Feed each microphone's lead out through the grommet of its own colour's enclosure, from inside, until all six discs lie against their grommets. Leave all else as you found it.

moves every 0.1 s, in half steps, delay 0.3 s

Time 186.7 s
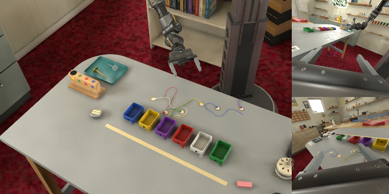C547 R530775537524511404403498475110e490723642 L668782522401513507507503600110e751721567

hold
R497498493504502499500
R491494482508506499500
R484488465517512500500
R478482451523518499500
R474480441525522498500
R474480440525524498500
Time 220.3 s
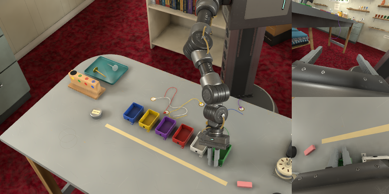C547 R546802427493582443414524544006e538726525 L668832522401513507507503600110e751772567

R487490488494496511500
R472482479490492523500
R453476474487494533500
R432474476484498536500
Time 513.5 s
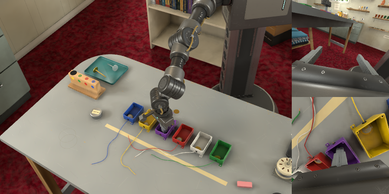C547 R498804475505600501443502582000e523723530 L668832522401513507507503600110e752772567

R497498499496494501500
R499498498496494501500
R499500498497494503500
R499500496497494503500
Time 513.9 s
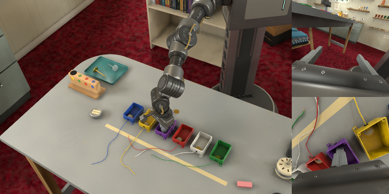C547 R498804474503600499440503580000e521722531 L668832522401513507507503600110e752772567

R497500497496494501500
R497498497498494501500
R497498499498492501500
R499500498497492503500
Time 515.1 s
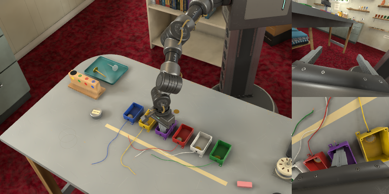C547 R497804473499600493429504571000e515719535 L668832522401513507507503600110e752772567

R499500496497492503500
R499498498497492503500
R497498499498494501500
R499500498498496501500
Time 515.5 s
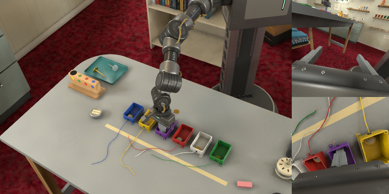C547 R496804472498600492426504567000e514718536 L668832522401513507507503600110e752772567

R500500500498498501510
R500500500500500500509
hold
hold
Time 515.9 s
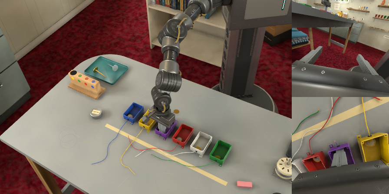C547 R496804472497599490423504564000e512718537 L668832522401513507507503600110e752772567

hold
hold
hold
hold
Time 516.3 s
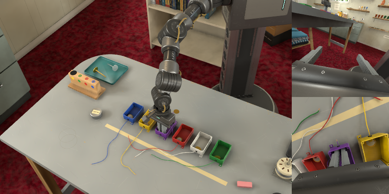C547 R496804472497599490423504564008e512718537 L668832522401513507507503600110e752772567

R500498500500500500510
hold
hold
hold
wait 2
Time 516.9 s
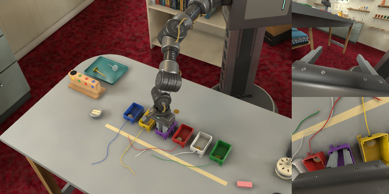C547 R496804472497599490423504564018e512718537 L668832522401513507507503600110e752772567

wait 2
R503500503500504500495
R506500504500508500500
R506500504500510500500
R504498505500510500500
R507498506503510501500
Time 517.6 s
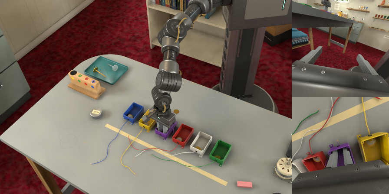C547 R496804472497599490424504565013e512718537 L668832522401513507507503600110e752772567

R507498508503510501500
R510500509503508501500
R511500511503508501500
R509498507
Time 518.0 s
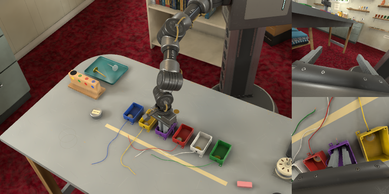C547 R497803473496600491429503571013e511717538 L668832522401513507507503600110e752772567

hold
hold
R500500500500500500487
hold
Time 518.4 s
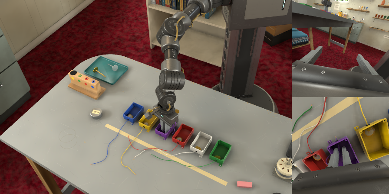C547 R499803474495600493432502574013e511717538 L668832522401513507507503600110e752772567

hold
hold
hold
R497502499500498500500
R496502495498494501500
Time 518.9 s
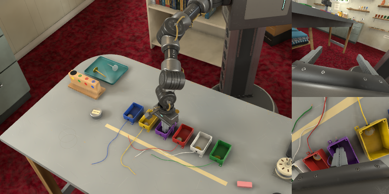C547 R499803474495600493432502574000e511717538 L668832522401513507507503600110e752772567

R494502496497494499500
R494500496497494499500
R494500496497494499500
R493500494498492501500
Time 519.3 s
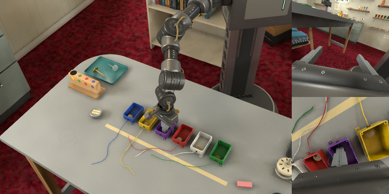C547 R499804474495600492431502572000e511717538 L668832522401513507507503600110e752772567

R493500494500492500500
R495500493499494498500
R494502496497494499500
R492502497498494501500
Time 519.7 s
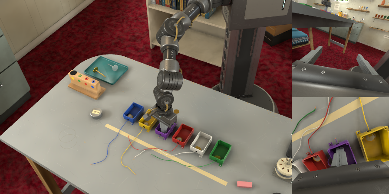C547 R497804473496599490427504569000e510717538 L668832522401513507507503600110e752772567

hold
R499500498500498500510
R500500500500500500509
hold
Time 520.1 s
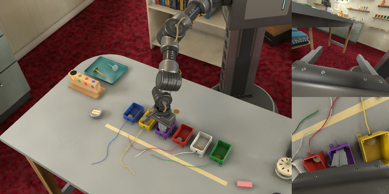C547 R496804472497599490424504565000e511718538 L668832522401513507507503600110e752772567

hold
R500500500
hold
hold
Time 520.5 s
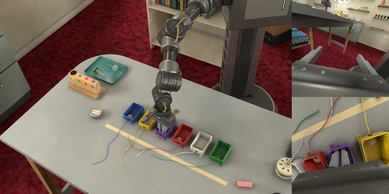C547 R496804472497599490424504565008e511718537 L668832522401513507507503600110e752772567

hold
R500500500500500500506
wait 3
R500494500
R498482501
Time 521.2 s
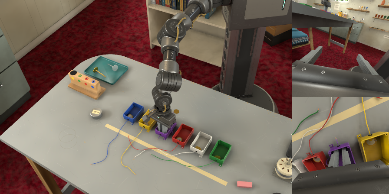C547 R496804472497599490424504565014e512718537 L668832522401513507507503600110e752772567

R499470503
R499466503
R501468502
R501474502
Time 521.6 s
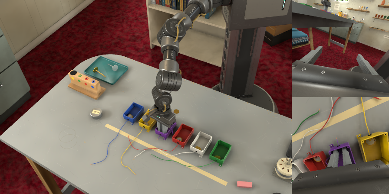C547 R496802472497599490424504565014e511717538 L668832522401513507507503600110e752772567

R501484502
R500492500
hold
R500498500
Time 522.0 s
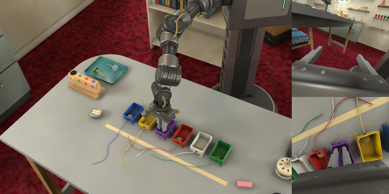C547 R496796472497599490424504565014e510713539 L668832522401513507507503600110e752772567

hold
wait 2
R493500492489496504503
R486498482478492511500
R480496476472488516500
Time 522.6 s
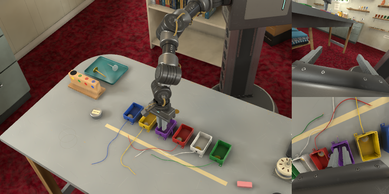C547 R496795472497599490424504565014e511712539 L668832522401513507507503600110e752772567

R481496473469488519500
R483496474471488518500
R487498479476490514500
R490506485486494508500
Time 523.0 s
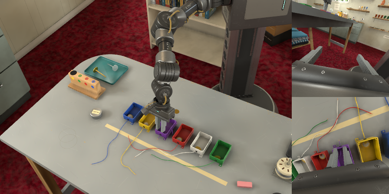C547 R493795469491597477421507561017e504712544 L668832522401513507507503600110e752772567

R494516490
R496524491
R500528494
R502528499
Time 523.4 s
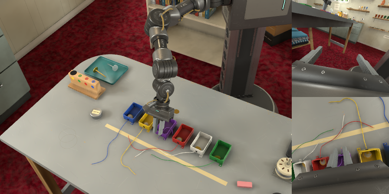C547 R490795465483591461416508554017e497713550 L668832522401513507507503600110e752772567

R503524501
R501520502
R500514500
hold
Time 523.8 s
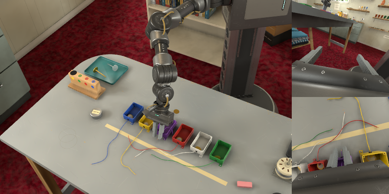C547 R490800463483591461416508554017e498716548 L668832522401513507507503600110e752772567

R500502500500500500483
hold
hold
hold
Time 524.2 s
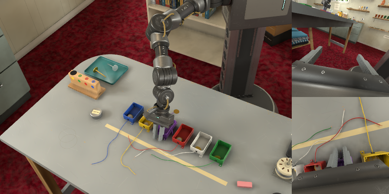C547 R490803463483590461416508554017e499718548 L668832522401513507507503600110e752772567

hold
hold
R496496489498500505500
R488494477493498509500
R484494470491498510500
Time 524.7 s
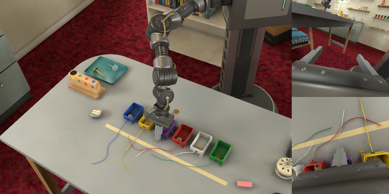C547 R490803464483590461416508554000e499718548 L668832522401513507507503600110e752772567

R482494471492498507500
R482492471492496507500
R482490471492496507500
R484490470490498508500
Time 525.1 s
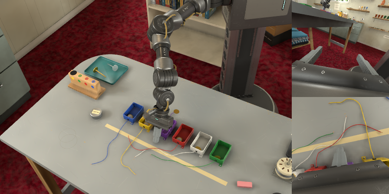C547 R488802459479588457415505553000e500718547 L668832522401513507507503600110e752772567

R484492472490498508500
R483494473490496508500
R483494473492496507500
R484494476492498507500
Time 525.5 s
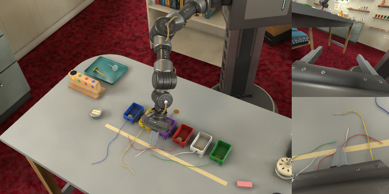C547 R484801453475584452414504551000e502720544 L668832522401513507507503600110e752772567

R488494481494498507500
R492496490
R496498495
R499500498
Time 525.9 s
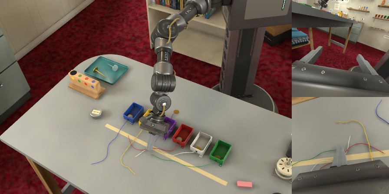C547 R481800448472580447413502549000e504721543 L668832522401513507507503600110e752772567

hold
hold
hold
R491496488494500502500
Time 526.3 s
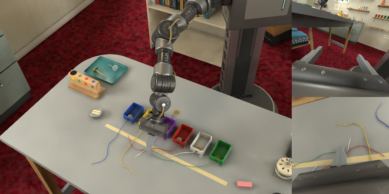C547 R480799447471579446412501548000e505722542 L668832522401513507507503600110e752772567

R483494474490500506500
R478492468486502508500
R480490465487502510500
R478490466487502510500
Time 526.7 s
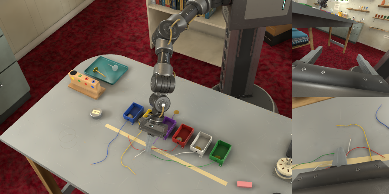C547 R479799445470578444412501548000e505722542 L668832522401513507507503600110e752772567

R478490466486500508500
R476492467486500508500
R476492467486500508500
R482494471488500507500
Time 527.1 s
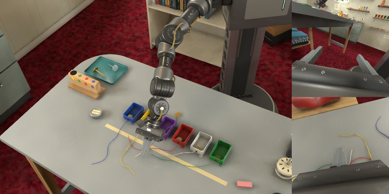C547 R474797438465570438413500549000e509726539 L668832522401513507507503600110e752772567

R487494477491502506500
R492496486495502504500
R497496493497500503500
hold
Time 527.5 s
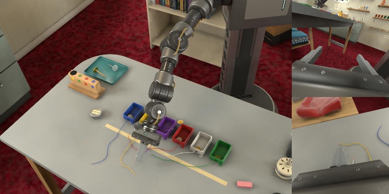C547 R470796432462563432413500549000e514732536 L668832522401513507507503600110e752772567

R498498501498500501500
hold
hold
hold
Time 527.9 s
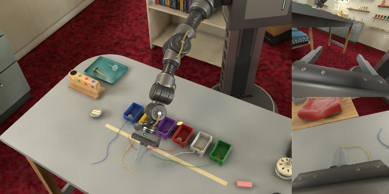C547 R469795430461561431413500549000e516734535 L668832522401513507507503600110e752772567

hold
hold
hold
hold
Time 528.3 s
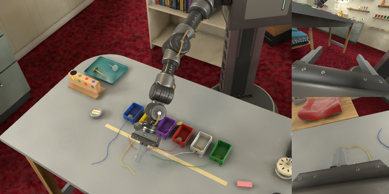C547 R469795430461561431413500549000e516734535 L668832522401513507507503600110e752772567

R500502500502500499528
R502498499501500497500
R503484503
R504466511500500500517
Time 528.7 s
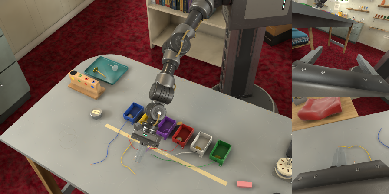C547 R469795431461561431413500549000e516734535 L668832522401513507507503600110e752772567

R512462525507500495500
R521468537513502490500
R534484553524504486500
R545496568535506480500
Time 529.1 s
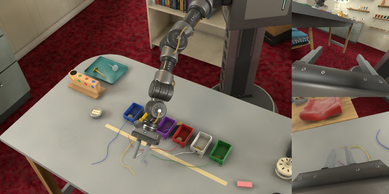C547 R470791432461562432413500549024e513730537 L668832522401513507507503600110e752772567

R550502577540506475500
R552504581540508475500
R548512576532506483500
R541518563520504490500
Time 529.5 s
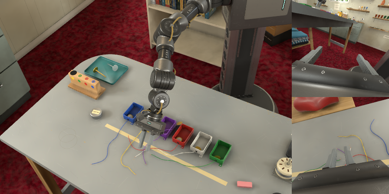C547 R478788443468577445415501552024e507719541 L668832522401513507507503600110e752772567

R527520545510502494500
R517516527
R508510514502500499500
R505504507
